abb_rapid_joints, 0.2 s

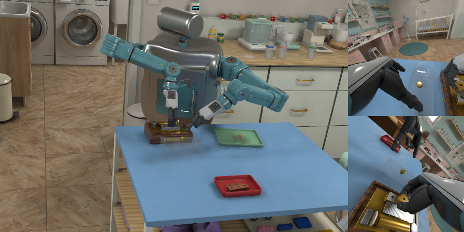R joints 126 8 -104 114 66 -74 98, 475 52 887, 0 0 -100, 97 24 0, 19, tips 15 28 125, 24 61 125, 6 62 126. L joints 87 54 -57 100 94 -64 28, 577 173 938, -19 -47 -86, -92 39 0, 68, tips 15 9 124, 15 -103 125, 6 -44 74. Torso joints 164. Base. Camera 2238 413 1680, -90 -18 -39, -23 97 9
T_ROB_R: MoveAbsJ [125.9,8.2,-104.0,113.8,66.3,-74.0,98.4], vmax, fine, tool0;
T_ROB_R: g_MoveTo 18.7;
T_ROB_R: Set_thumb [15.2,28.1,124.5];
T_ROB_R: Set_index [24.1,61.5,124.9];
T_ROB_R: Set_middle [5.9,62.3,125.6];
T_ROB_L: MoveAbsJ [86.7,53.9,-57.1,99.9,94.0,-63.9,27.9], vmax, fine, tool0;
T_ROB_L: g_MoveTo 67.6;
T_ROB_L: Set_thumb [15.2,9.4,123.9];
T_ROB_L: Set_index [15.2,-102.7,124.7];
T_ROB_L: Set_middle [6.4,-43.8,74.1];
Set_torso [164.3];
Set_base [0.0,0.0,0.0];

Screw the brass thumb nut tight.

T_ROB_R: MoveAbsJ [124.8,-1.6,-102.1,104.8,73.9,-92.0,121.7], vmax, fine, tool0;
T_ROB_R: g_MoveTo 3.7;
T_ROB_R: Set_thumb [17.2,44.1,120.3];
T_ROB_R: Set_index [22.2,54.6,123.3];
T_ROB_R: Set_middle [5.7,54.2,122.4];
T_ROB_L: MoveAbsJ [86.6,53.9,-57.1,99.9,94.0,-63.9,27.8], vmax, fine, tool0;
T_ROB_L: Set_thumb [15.3,8.8,123.9];
T_ROB_L: Set_index [15.3,-102.6,124.4];
T_ROB_L: Set_middle [6.4,-43.8,74.2];
